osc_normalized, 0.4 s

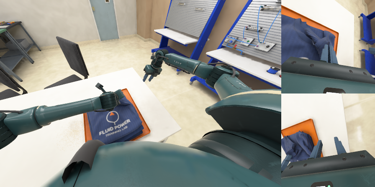R 579 -313 151, 24 28 -93, 0 -96 -28, 40. L 521 -62 144, 70 -20 -69, 1 -96 29, 4. Base. Camera 102 -34 580, 62 -30 -72, -43 -90 0

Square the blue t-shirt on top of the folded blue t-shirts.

[0.000, 0.000, 0.000, 0.000, 0.000, 0.000, 0.27, 0.159, -0.084, -0.001, 0.096, 0.085, -0.022, 0.98, 0.000, 0.000, 0.000]
